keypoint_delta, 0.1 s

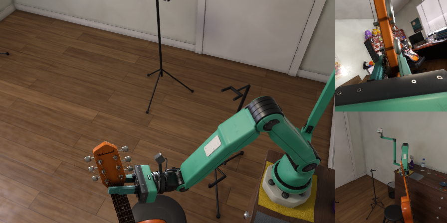R -183 790 399, -92 -32 -21, -29 21 94, 27. Camera 1914, -2 76 65, 100 3 0

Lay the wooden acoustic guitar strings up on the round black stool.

R490512548489502545507494495
